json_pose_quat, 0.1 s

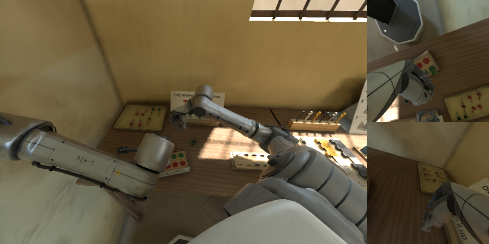R 559 -315 874, -10 15 -98, 92 38 -4, 5, tips 17 36 122, 19 66 123, 7 48 77, -11 43 71. L 463 -151 944, 86 -36 -36, 35 -9 93, 2, tips 17 -40 134, 26 -58 135, 7 -58 135, -12 -47 60. Base. Head -34 43. Camera 123 -50 1392, 60 -41 -68, -57 -82 0
{"right": {"position": [0.559, -0.315, 0.874], "rotation": [0.083, -0.556, -0.826, -0.035], "gripper": 0.005, "thumb": [0.017, 0.036, 0.122], "index": [0.019, 0.066, 0.123], "middle": [0.007, 0.048, 0.077], "ring": [-0.011, 0.043, 0.071]}, "left": {"position": [0.463, -0.151, 0.944], "rotation": [0.480, 0.673, 0.474, 0.303], "gripper": 0.002, "thumb": [0.017, -0.040, 0.134], "index": [0.026, -0.058, 0.135], "middle": [0.007, -0.058, 0.135], "ring": [-0.012, -0.047, 0.060]}, "base": [0.000, 0.000, 0.000], "head": [-0.601, 0.750]}

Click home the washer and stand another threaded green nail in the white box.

{"right": {"position": [0.619, -0.300, 0.878], "rotation": [0.068, -0.532, -0.844, -0.015], "middle": [0.007, 0.047, 0.079], "ring": [-0.011, 0.043, 0.072]}, "left": {"position": [0.454, -0.151, 0.936], "rotation": [0.520, 0.654, 0.433, 0.340], "gripper": 0.000, "thumb": [0.017, -0.062, 0.125], "index": [0.023, -0.047, 0.130], "middle": [0.006, -0.049, 0.130], "ring": [-0.012, -0.046, 0.060]}, "base": [0.000, 0.000, 0.001]}
